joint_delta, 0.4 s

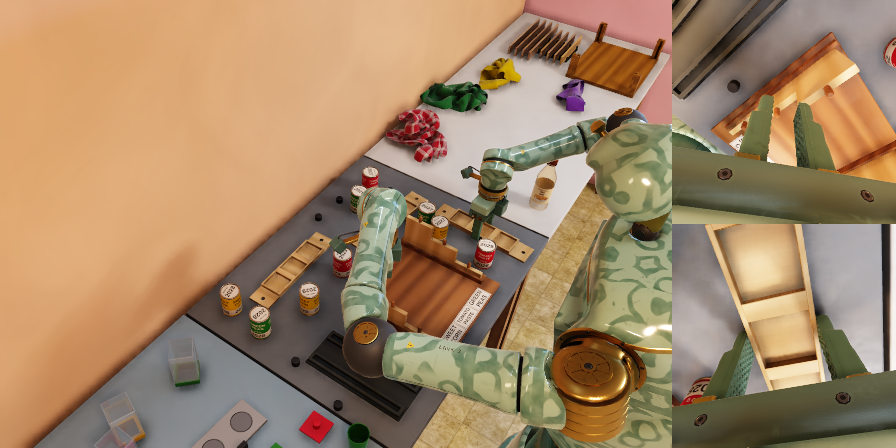R joints 74 70 -88 104 -130 81 21, 451 -383 15, 0 1 -100, -11 -99 -1, 56. L joints 89 15 -77 86 117 -121 -36, 538 39 156, 0 0 -100, 57 -82 0, 20. Torso joints 216. Base. Camera 161 803 1142, 38 -61 -70, -84 -54 2

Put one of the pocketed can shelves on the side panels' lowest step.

R511508504513500516496490 L512516490449491528593564
